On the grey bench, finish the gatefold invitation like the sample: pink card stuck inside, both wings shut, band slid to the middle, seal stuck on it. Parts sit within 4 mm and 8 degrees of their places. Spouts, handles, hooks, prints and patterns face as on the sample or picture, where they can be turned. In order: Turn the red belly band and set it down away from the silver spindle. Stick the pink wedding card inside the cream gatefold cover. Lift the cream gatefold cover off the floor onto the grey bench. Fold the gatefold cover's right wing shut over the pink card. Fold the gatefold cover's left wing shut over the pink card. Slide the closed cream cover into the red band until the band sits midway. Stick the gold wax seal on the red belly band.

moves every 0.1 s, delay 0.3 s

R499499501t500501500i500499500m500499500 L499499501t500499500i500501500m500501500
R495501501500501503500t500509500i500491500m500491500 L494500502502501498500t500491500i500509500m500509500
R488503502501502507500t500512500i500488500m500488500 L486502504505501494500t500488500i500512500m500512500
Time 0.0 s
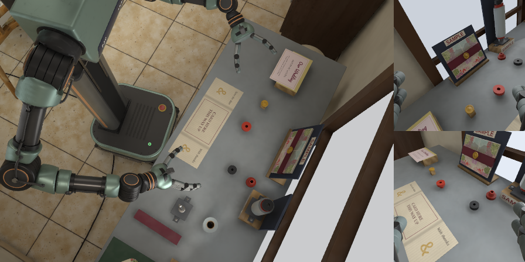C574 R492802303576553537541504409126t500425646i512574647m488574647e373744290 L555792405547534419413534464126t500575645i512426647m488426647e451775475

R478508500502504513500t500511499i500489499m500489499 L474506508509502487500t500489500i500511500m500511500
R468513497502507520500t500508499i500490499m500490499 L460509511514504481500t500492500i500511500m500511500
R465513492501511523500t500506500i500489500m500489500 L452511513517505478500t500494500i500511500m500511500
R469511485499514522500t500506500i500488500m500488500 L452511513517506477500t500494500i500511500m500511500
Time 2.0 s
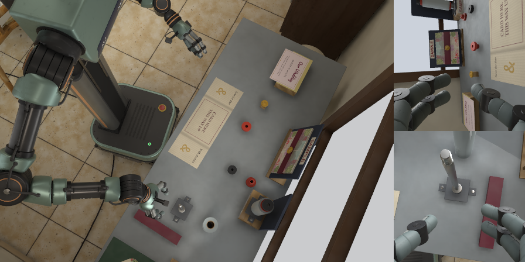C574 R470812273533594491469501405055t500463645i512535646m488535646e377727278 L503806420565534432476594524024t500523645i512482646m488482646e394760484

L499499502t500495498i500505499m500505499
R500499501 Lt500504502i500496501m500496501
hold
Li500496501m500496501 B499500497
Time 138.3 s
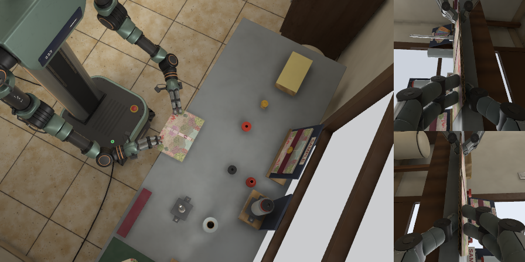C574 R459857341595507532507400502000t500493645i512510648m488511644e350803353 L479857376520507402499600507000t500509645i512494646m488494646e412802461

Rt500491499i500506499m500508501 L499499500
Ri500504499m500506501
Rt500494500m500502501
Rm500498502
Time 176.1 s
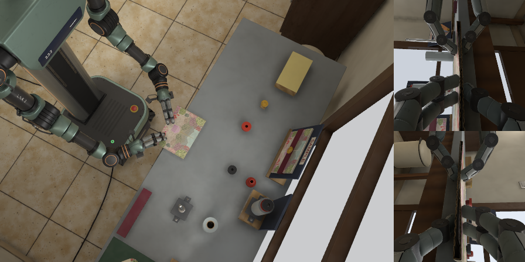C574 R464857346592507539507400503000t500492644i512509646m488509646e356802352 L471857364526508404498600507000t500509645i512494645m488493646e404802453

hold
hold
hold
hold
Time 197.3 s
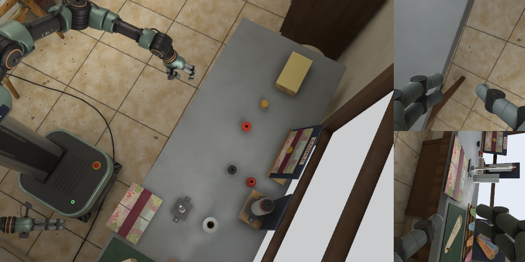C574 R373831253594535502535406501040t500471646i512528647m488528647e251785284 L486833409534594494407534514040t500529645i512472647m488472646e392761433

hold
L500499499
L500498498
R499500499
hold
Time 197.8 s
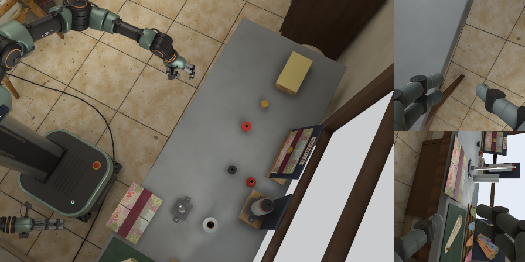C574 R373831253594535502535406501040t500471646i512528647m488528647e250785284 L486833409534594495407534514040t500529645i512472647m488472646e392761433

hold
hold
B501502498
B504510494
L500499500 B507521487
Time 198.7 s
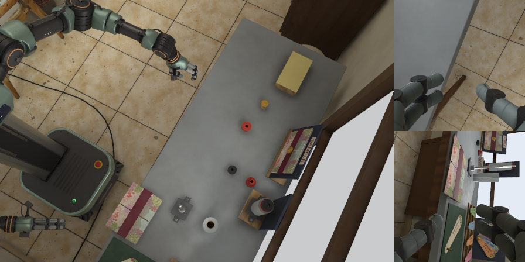C574 R374831254594534500534406500040t500471646i512528647m488528647e253785288 L491832407534594495407534516040t500529645i512472647m488472646e397762434

B523558462
B524559461
B524560460
B523558461
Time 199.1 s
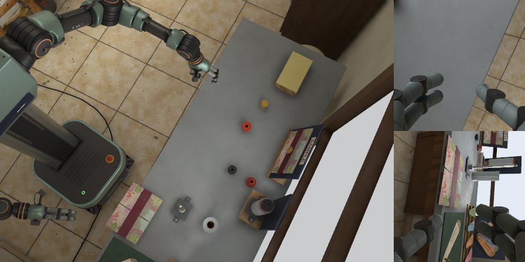C574 R385831263593535491534406497040t500471646i512528647m488528647e266785308 L515833405533594491409534524040t500529645i512472647m488472646e424762439

B521555464
B519549467
B517543471
B514535477
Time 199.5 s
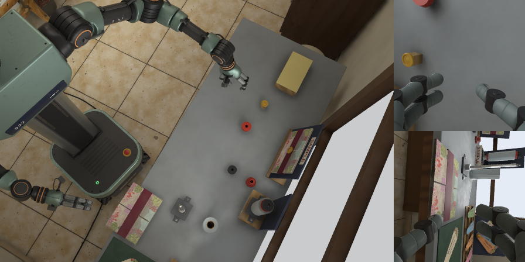C574 R399831272592535480534406493040t500471646i512528647m488528647e286785331 L545833397531594487413534535040t500529645i512472647m488472646e459762442

B509525484
B505514490
hold
hold
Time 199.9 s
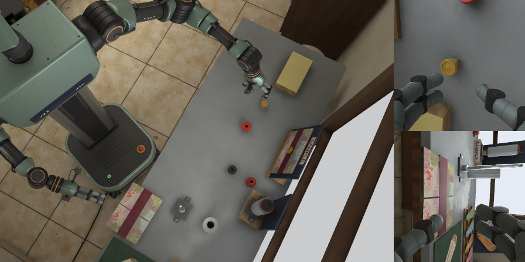C574 R410831278589535472533406490040t500471646i512528647m488528647e302785346 L567834389530594484416534543040t500529645i512472647m488472646e484762442

hold
hold
hold
hold
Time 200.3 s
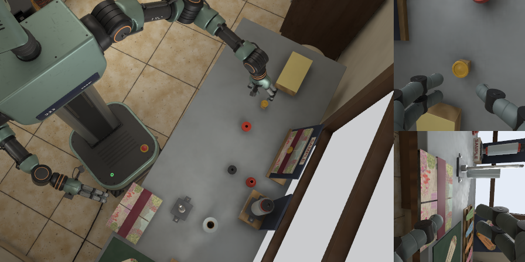C574 R411831278589535470533406489040t500471646i512528647m488528647e305785348 L570833387530594484417534544040t500529645i512472647m488472646e489761442

hold
hold
L500500499502500502500
L503504498503500506500
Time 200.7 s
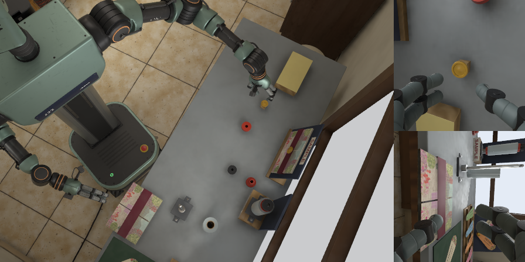C574 R411831278589535470533406489040t500471646i512528647m488528647e306785349 L570833387530594484417534544040t500529645i512472647m488472646e489762442

L507510495506500511500
L509514493508500514500
L507516490508501514500
L506516491508501513500
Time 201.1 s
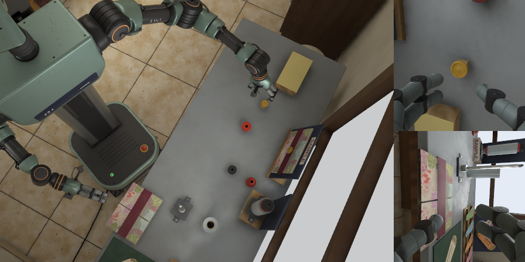C574 R411831278589535470533406490040t500471646i512528647m488528647e306785349 L571834387526596486416529545040t500529645i512472647m488472646e489765437

L503514494506500509500
L500513496503500505500
L499510500502500502500
L499507501
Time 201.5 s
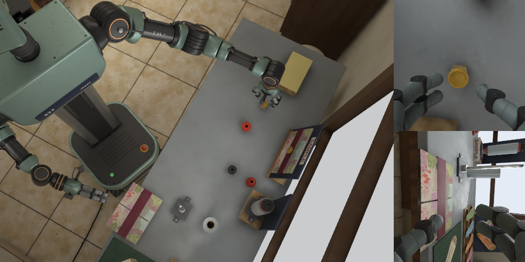C574 R411832278589535470533406489040t500471646i512528647m488528647e306785349 L574842384505600497412506548040t500529645i512472647m488472646e496771412

hold
hold
L499499499
hold
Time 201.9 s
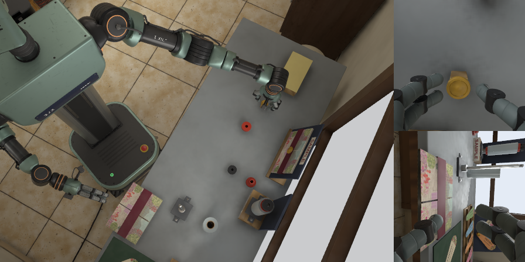C574 R411831278589535470533406489040t500471646i512528647m488528647e306785349 L574847384500600500412500548040t500529645i512472647m488472646e499769402

Lt500499500i500502500m500501500
Lt500495500i500505500m500504500
Li500505500
Lt500495500i500505500m500504500
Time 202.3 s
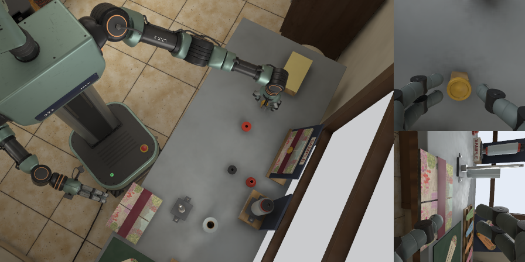C574 R411832278589535470533406489040t500471646i512528647m488528647e306785349 L574847383500600500412500548039t500529645i512472647m488472646e499769402

Lt500495500i500505500m500504500
Lt500495500i500505500m500504500
Lt500501500i500505500m500504501
Li500505500m500504501
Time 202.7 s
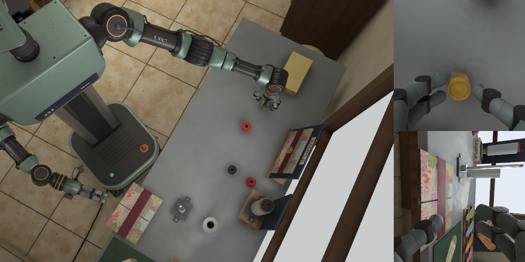C574 R411831278589535470533406489040t500471646i512528647m488528647e306785349 L574847383500600500412500548029t500524645i512478647m488477646e499769402

Lt500497499i500502499m500501500
Lt500492498i500503499m500502499
Lt500488497i500504498m500504498
Li500506498m500505498
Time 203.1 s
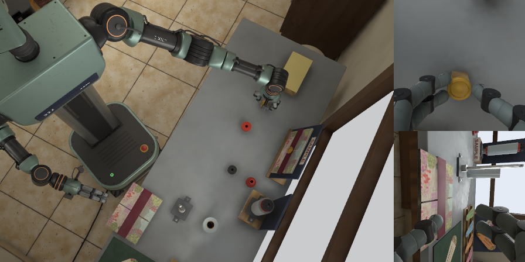C574 R411832278589535470533406489040t500471646i512528647m488528647e306785349 L574847383500600500412500548026t500524646i512482647m488480647e499769402

Li500507498m500506498
hold
hold
hold
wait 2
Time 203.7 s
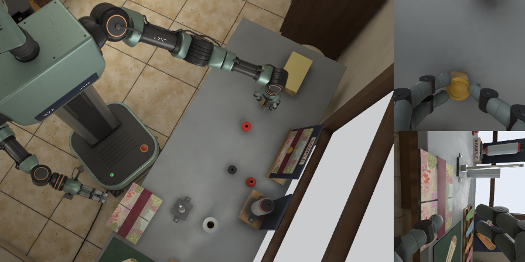C574 R411832278589535470533406489040t500471646i512528647m488528647e306785349 L574847383500600500412500548023t500521645i512482647m488480646e499769402

L499497500
L499494501499500499500
L499490502499500498500
L497486503497500494500
L494485504495500490500
L491485505493500487500
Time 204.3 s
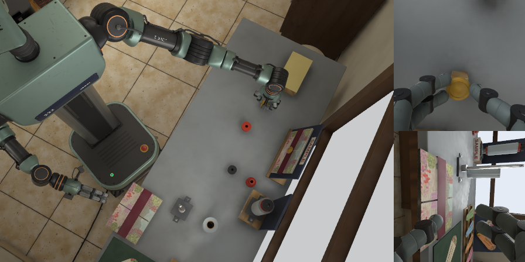C574 R411832278589535470533406489040t500471646i512528647m488528647e306785349 L574846383501600500412501548023t500521645i512482647m488480646e499769403

L491484505491500485500
L491485504492500486500
L493488501494501489500
L495493499495501494500
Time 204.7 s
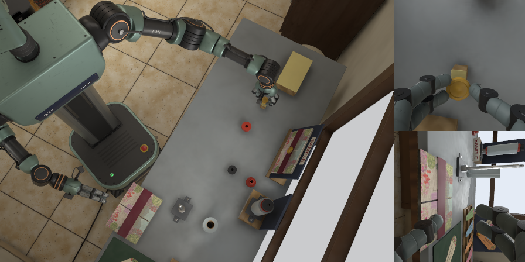C574 R411831278589535470533406489040t500471646i512528647m488528647e306785349 L573840385517598492414519547023t500521645i512482647m488480646e493772421

hold
L499498500
hold
hold
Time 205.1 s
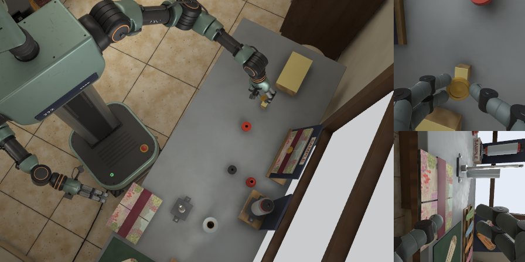C574 R411831278589535470533406489040t500471646i512528647m488528647e306785349 L570836385530594483418534545023t500521645i512482647m488480646e488766438

hold
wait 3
L493499495
L487499487
L478500476
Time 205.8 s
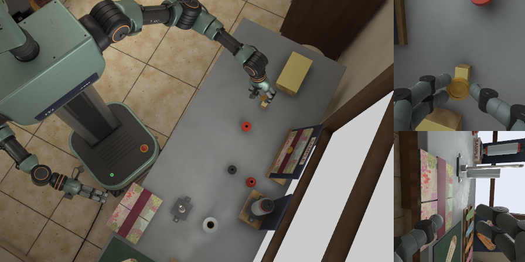C574 R411831278589535470533406489040t500471646i512528647m488528647e306785349 L570836386530594483418534545023t500521645i512482647m488480646e488766439

L469500467
L464500461
L463500460
L462500459
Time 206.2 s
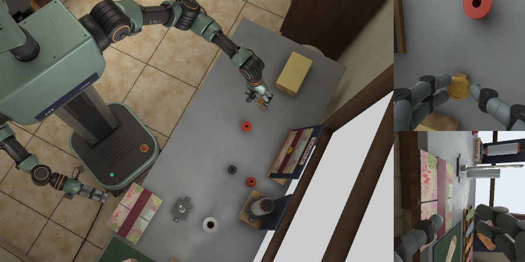C574 R411831278589535470533406489040t500471646i512528647m488528647e306785349 L565836380530594483418534545023t500521645i512482647m488480646e487768438

L461500458
L462500457
L462501458
L462501459
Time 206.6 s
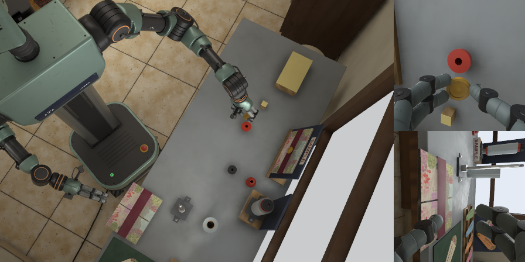C574 R411831278589535470533406489040t500471646i512528647m488528647e306785349 L549837363530594483418534545023t500521645i512482647m488480646e479779432

L462500458500499500500m500507498
L462500458
L463501459
L465501462
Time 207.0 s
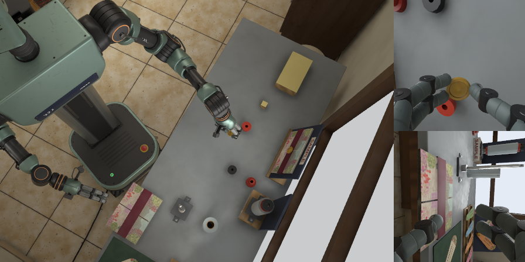C574 R411831278589535470533406489040t500471646i512528647m488528647e306785349 L533837344530594483418534545023t500521645i512482647m488480646e467794416

L467501465
L475500473
L485500484
L493500493
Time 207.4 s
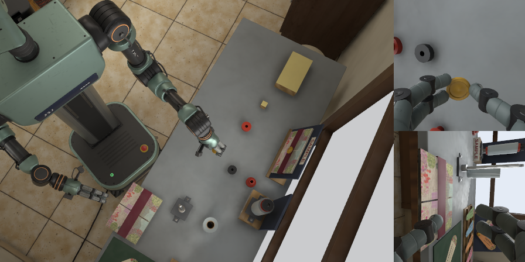C574 R411832278589535470533406489040t500471646i512528647m488528647e306785349 L517838327530594484417534544023t500521645i512482647m488480646e449801395

hold
hold
hold
hold
